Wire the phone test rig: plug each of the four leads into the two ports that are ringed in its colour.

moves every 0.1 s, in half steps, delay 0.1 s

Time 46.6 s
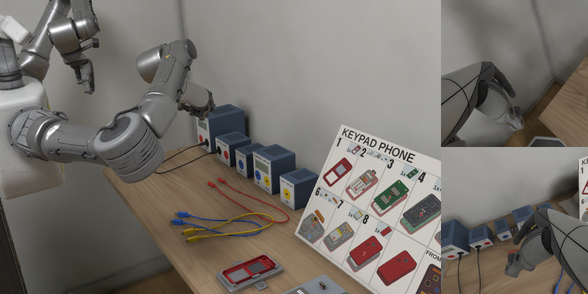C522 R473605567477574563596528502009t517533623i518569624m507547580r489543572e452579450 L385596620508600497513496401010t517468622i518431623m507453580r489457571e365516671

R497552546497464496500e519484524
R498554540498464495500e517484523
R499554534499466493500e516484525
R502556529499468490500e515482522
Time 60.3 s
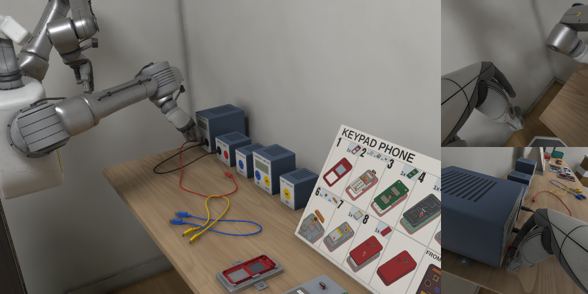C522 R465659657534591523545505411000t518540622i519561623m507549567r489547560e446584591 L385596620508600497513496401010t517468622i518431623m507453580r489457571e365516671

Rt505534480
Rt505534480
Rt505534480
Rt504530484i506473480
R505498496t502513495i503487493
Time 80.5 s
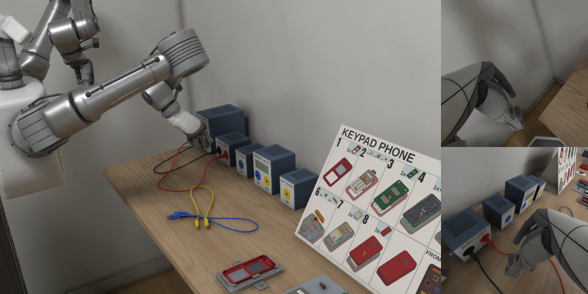C522 R472644604516591537575513435010t517532622i518569623m507547579r489543571e472555534 L385596620508600497513496401010t517468622i518431623m507453580r489457571e365516671

R498472499e502476501 L497472498e503476502
R498460499e502464501 L497460498e503462504
R497450498e501456498 L498450499e498458503
R498442499e500452496 L498442499e495458504
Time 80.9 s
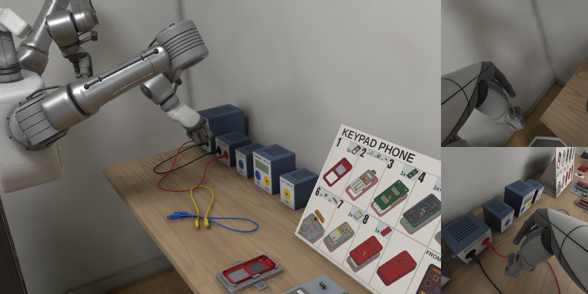C522 R472636604516591537575514435010t517532622i518569623m507547579r489543571e472547533 L385588620508600497512496401010t517468622i518431623m507453580r489457571e365509671

R498448499e499454497 L498448499e498460503
R498454499e500460500 L498456499e501462503
R498460499e502464501 L498462499e503462502
R498460499e502462501 L498460499e503462502
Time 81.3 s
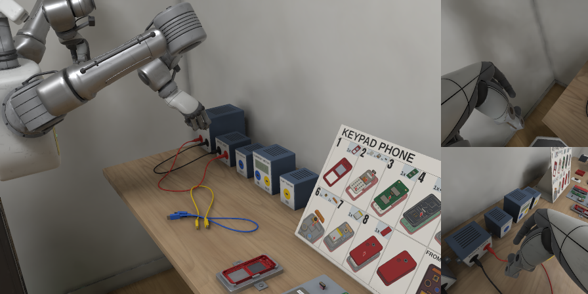C522 R472626604516591537575513435010t517532622i518569623m507547579r489543571e472538533 L385579620508600496512496401010t517468622i518431623m507453580r489457571e364500671

R498460499e502462501 L498458499e503462502
R498456499e500460500 L497456498e503462504
R498458499e502462501 L497458498e503462502
R498456499e502460501 L498458499e503460502
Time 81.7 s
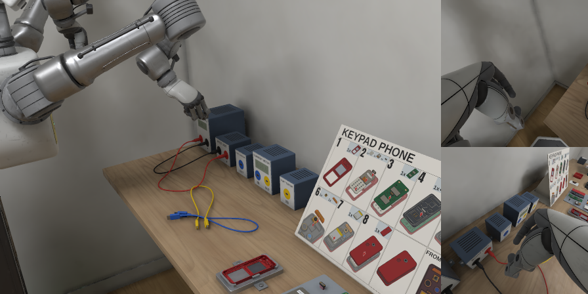C522 R472617604516591537575513435010t517532622i518569623m507547579r489543571e472529533 L385570620508600497512496401010t517468622i518431623m507453580r489457571e364491671

R498456499e502458501 L498456499e503460504
R498458499e502460501 L498458499e503460502
R497470498e504468505 L497470498e509462500
R497484498e503482504 L497484498e509478500
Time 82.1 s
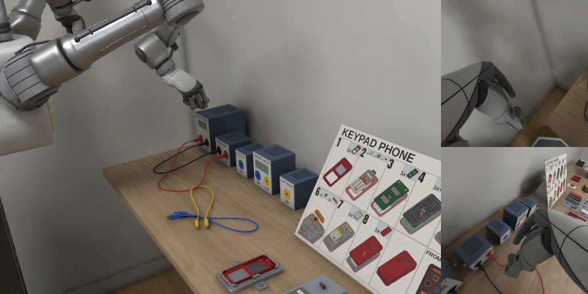C522 R472609604516591537575513435010t517532622i518569623m507547579r489543571e472521533 L385562620508600497513496401010t517468622i518431623m507453580r489457571e365482671

hold
hold
hold
hold
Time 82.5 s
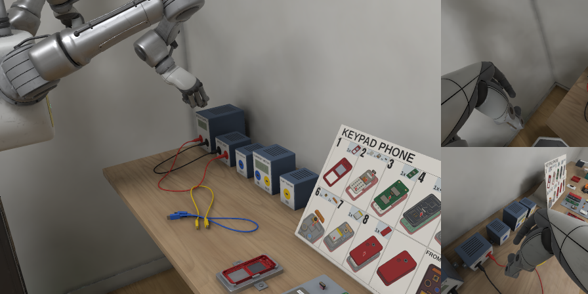C522 R472609604516591537575514435010t517532622i518569623m507547579r489543571e472520534 L385561620508600497513496401010t517468622i518431623m507453580r489457571e365481671

hold
Rt500499502i499503503
Rt498490508i498514510
Rt495475512i498529512m499500501
Rt494466508i499535506
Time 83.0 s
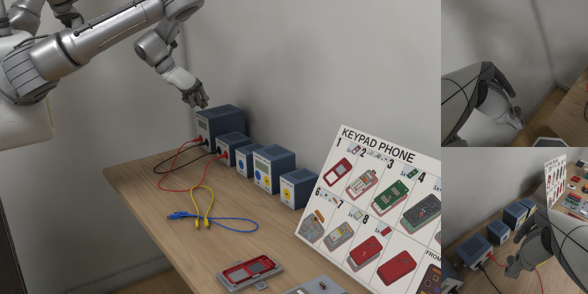C522 R472609604516591537575514435030t514521631i516586634m507547580r489543571e472520534 L385561620508600497513496401010t517468622i518431623m507453580r489457571e365481671

Rt495471502i500523501
Ri500513498
Rt499492499
hold
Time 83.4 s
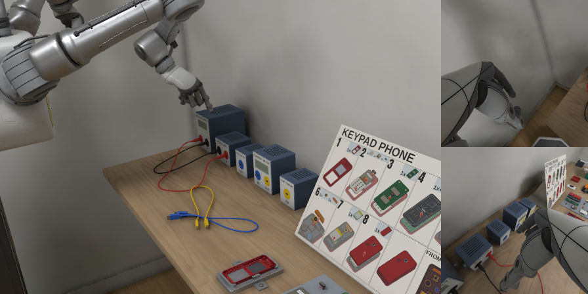C522 R472609604516591537575513435072t509491633i516612634m506547580r489543571e472520534 L385561620508600497513496401010t517468622i518431623m507453580r489457571e365481671

Rt500501500i500499500
R498498499501506498500t501506500i500496501
R497498496501514498500t501509500i500493501
R496500491501524498500t501510500i500491501
R495504484500534496500t501510500i500490500
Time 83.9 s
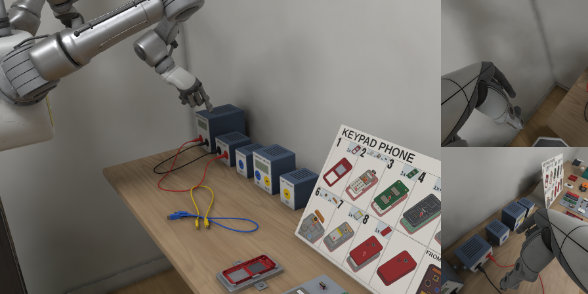C522 R472609603519591537570513430062t510499633i516606635m506547580r489543571e472521535 L385561620508600497513496401010t517468622i518431623m507453580r489457571e365481671

R496508477500538496500t501510501i500490500
R497512473500538496500t501511501i500490500
R495516468500538496500t502511500i500490500
R497516464500538496500t501509500i500490500
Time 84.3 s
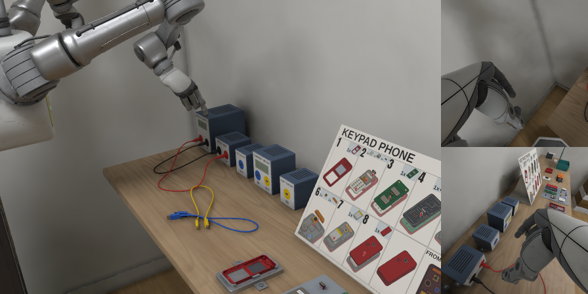C522 R472611598531590530550512414042t512512634i516592636m506547580r489543571e472524539 L385561620508600497513496401010t517468622i518431623m507453580r489457571e365481671

R498516462499538497500t501508500i500490500
R498518458497538496500t501508500i500489500
R497522455497538496500t501507500i500489500
R497522455497538496500t501507500i500489500
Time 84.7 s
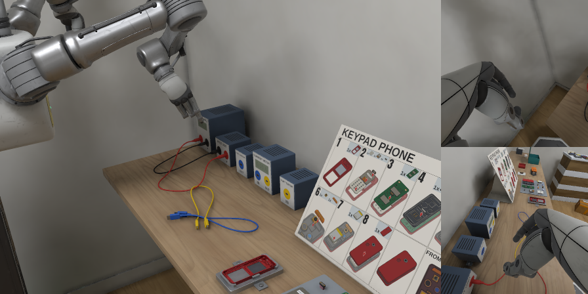C522 R473615590540589520525510404025t514522634i516579636m506547580r489543571e474528539 L385561620508600497512496401010t517468622i518431623m507453580r489457571e365481671

R497520455497538496500t501508500i500494500
R498522453497538496500t500503500i500494500e506514494
R499522452497538496500t501504500e501500498
R499522452497540498500t500502499i500496499e503506495
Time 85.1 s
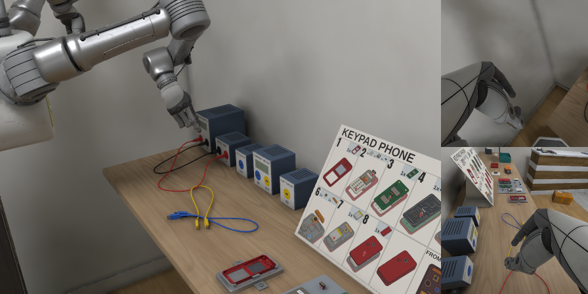C522 R473620580547588507498509400013t515529634i516570636m506547580r489543571e475531538 L385561620508600497513496401010t517468622i518431623m507453580r489457571e365481671

R499524452498540499500t501513497i502487496m500500498r500500499e507516483
R502526451498538499500t500501500i500499500m501500500r500500501
R502526451497538498500t500502500i500498500r500500501
R500524450497538498500t499496501i499507501m500500501
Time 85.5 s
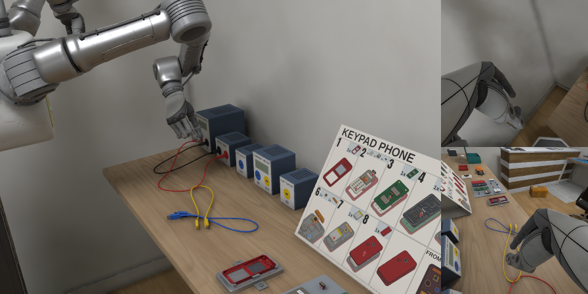C522 R474625569547588492470507405004t516535633i517564635m507547580r489543571e476535534 L385561620508600497512496401010t517468622i518431623m507453580r489457571e365481671

R500526450497538498500i499504501
R500526450497538498500
R500528450497538498500
R502528451497538498500
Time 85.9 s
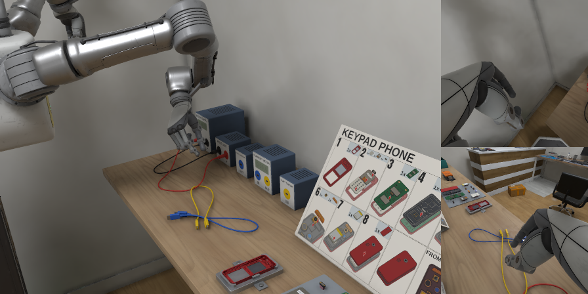C522 R474631558544586476445506417008t516533634i516568636m507547580r489543572e479541527 L385561620508600497512496401010t517468622i518431623m507453580r489457571e365481671

R502528451496538500500
R501528453496538500500
R502528455496538500500
R502530455497538501500
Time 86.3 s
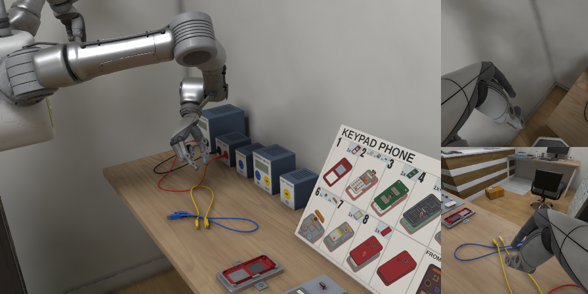C522 R475637547536585462424504435009t516533634i516568636m507547580r489543572e480547518 L385561620508600497512496401010t517468622i518431623m507453580r489457571e365481671

R502532455497538501500
R503532458497538501500
R502532463496538500500
R503534465496538500500
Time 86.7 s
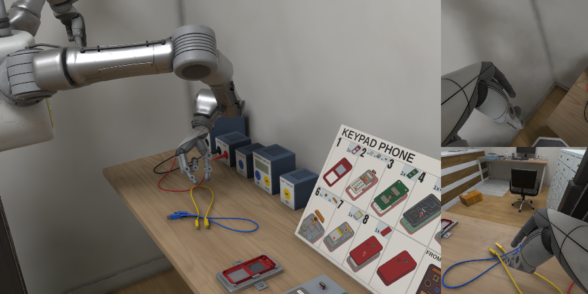C522 R475644538523584452409502459009t516533634i516568636m507547580r489543572e480553510 L385561620508600497512496401010t517468622i518431623m507453580r489457571e365481671

R502534471497534501500
R503530479499528502500
R501524487500518500500
R498522492498510499500
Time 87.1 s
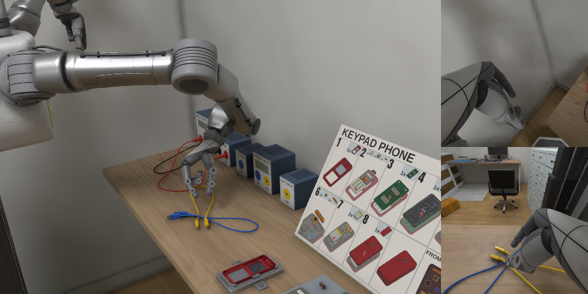C522 R476651532511583446402500481009t516533634i516568636m507547580r489543572e480559505 L385561620508600497513496401010t517468622i518431623m507453580r489457571e365481671

R497516496
hold
hold
hold
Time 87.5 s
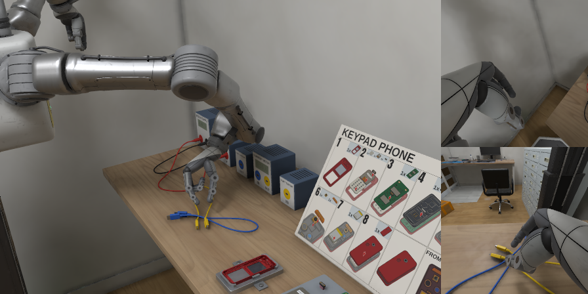C522 R476654531509583445401500484009t516533634i516568636m507547580r489543572e480561505 L385561620508600497513496401010t517468622i518431623m507453580r489457571e365481671

hold
hold
R496498503
hold
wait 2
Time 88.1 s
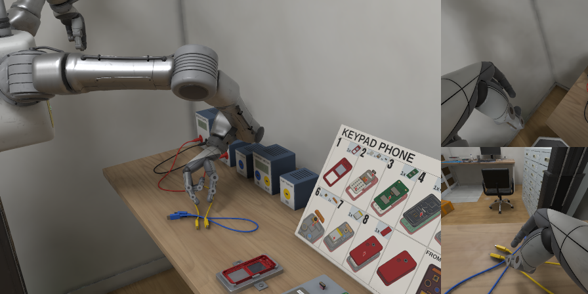C522 R475654531510583445401500483009t516533634i516568636m507547580r489543572e480561505 L385561620508600497513496401010t517468622i518431623m507453580r489457571e365481671

R502492485502500505500t500502501i500497500
R505490466501502510500t500503500i501495499
R509496455502504517500t501512497i502487496m500500498r500500498
R511508456504506523500t500501500i500501500m500500501r500500499
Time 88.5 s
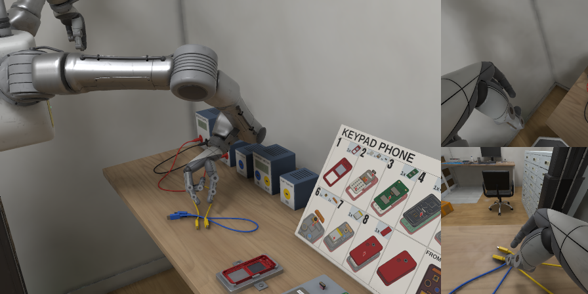C522 R476653527505584446401496484004t516535634i517564635m507547580r489543572e479561501 L385561620508600497512496401010t517468622i518431623m507453580r489457571e365481671

R509528468504506523500i499504501m500500501r500500501e498534499
R505546482502504517500m500500501r500500501
R500546496500502509500
R497536501
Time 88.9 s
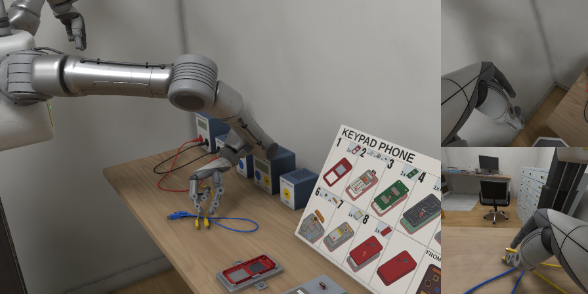C522 R478660521490584447403481488004t516536634i517565635m507547581r489543571e479568501 L385561620508600497513496401010t517468622i518431623m507453580r489457571e365481671

R497522501
R496514500
R496506500
hold
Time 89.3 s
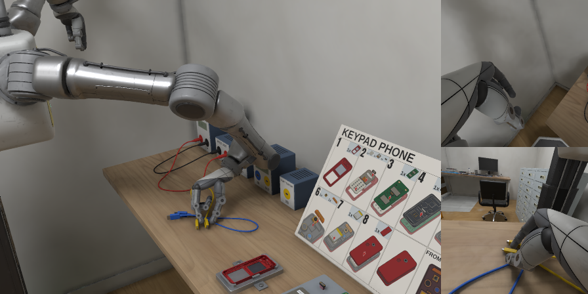C522 R478665521490584447402481488004t516536634i517565635m507547581r489543571e478571502 L385561620508600497513496401010t517468622i518431623m507453580r489457571e365481671

Rt500503500i500497500
Rt501505500i501496500
Ri501496500
R497502498t500503500i500499500
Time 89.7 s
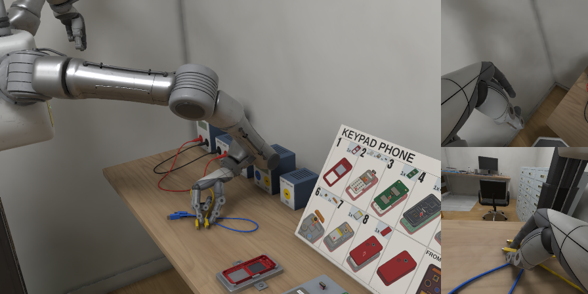C522 R478665522491584447402482488000t517540634i517563636m507547580r489543571e478571502 L385561620508600497513496401010t517468622i518431623m507453580r489457571e365481671

Rt500507498i501491497m500500499r500500499
Rt501517493i503481492m500500496r500500497
Rt502525488i505473487r500500497
Rt502524489m500500497r500500497
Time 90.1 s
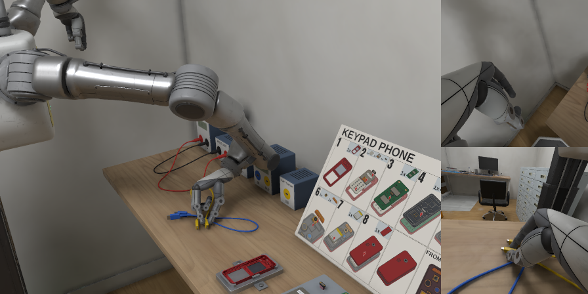C522 R478665521490584447403481488000t517542633i517561635m507547578r489543569e478571502 L385561620508600497513496401010t517468622i518431623m507453580r489457571e365481671

R497496501t502524490i505474488m500500497r500500497
R497488501t502521491i504476489m500500497r500500497
R497478501t502519492i504478490m500500497r500500497
R497466501t500511496i502486495m500500497r500501497
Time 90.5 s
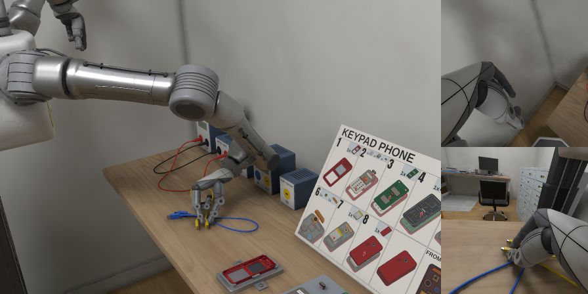C522 R478664521490584447403481488000t517543633i518561635m507547574r489543566e478570502 L385561620508600497513496401010t517468622i518431623m507453580r489457571e365481671

R497458501t500509497i502489496m500500497r500501497
R497458501t500509497m500500497r500501497
R498468499t500510497i502488496m500500497r500501498 L497500501
R497484501t500510497m500500497r500501498
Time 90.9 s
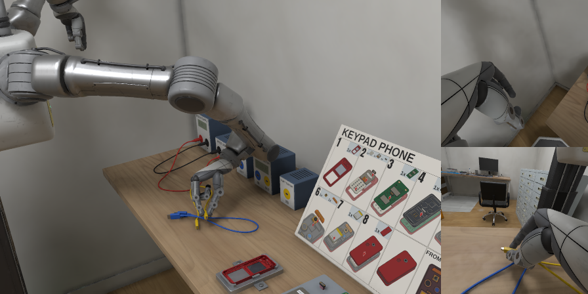C522 R478656521491584447402481488000t517542634i517561635m507548571r489545562e479564499 L385561620508600497513496401010t517468622i518431623m507453580r489457571e365481671

Rt500511496m500501498r500502499
Rt501511496i502489496
Rt501511496m500501499
R497494501504498500500t500511497
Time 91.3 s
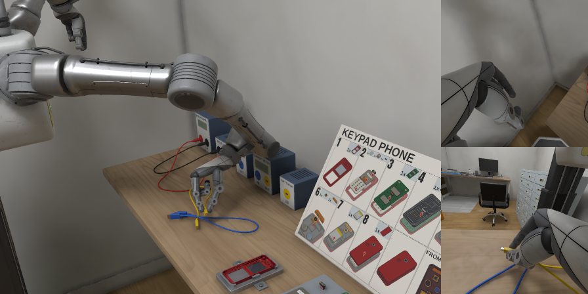C522 R478656521490584447403481488000t517542634i518561635m507549568r489547560e479564499 L386561620508600497513496401010t517468622i518431623m507453580r489457571e365481671

R497488498511492501500t501511497
R499482497519486499500t501511497
R502480497526482498500t501511496
R504478497530480499500t501512495i502487495
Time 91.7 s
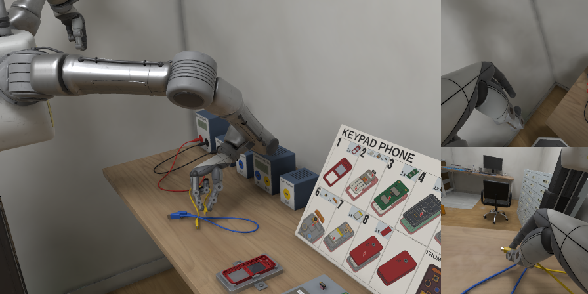C522 R478654521494589455404483479000t517542634i518561635m507549568r489547560e478560494 L385561620508600497513496401010t517468622i518431623m507453580r489457571e365481671

R506480497533480498500t501511496i502489496
R508482498534480496500t501511496
R510484499532478495500t501513495i502486494
R513486498532480495500t500511496i501488495
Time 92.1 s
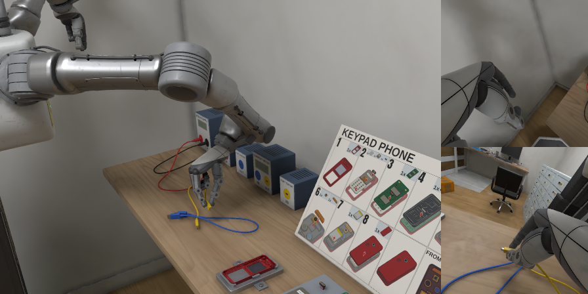C522 R480650522501597477408492462000t517542634i518561635m507549568r489547560e475554484 L385561620508600497513496401010t517468622i518431623m507453580r489457571e365481671

R513486498532480495500t500511496
R511488497532480495500t500511496i502489496
R511490497533480493500t500511496
R514492496534482492500t500511496
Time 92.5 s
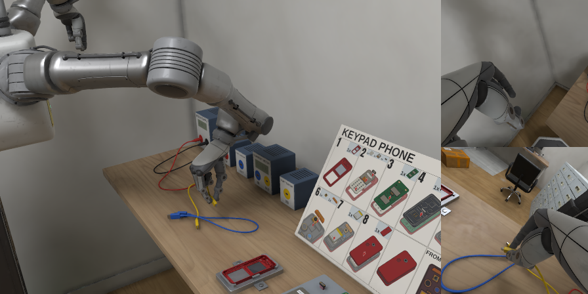C522 R484648522506600501415505448000t517541634i517561635m507549568r489547560e470550474 L385561620508600497513496401010t517468622i518431623m507453580r489457571e365481671

R514492496534482492500t501511496
R514494496534482492500t501511496
R514496499533482491500t501511496
R515498497534482489500t501512496i502488496
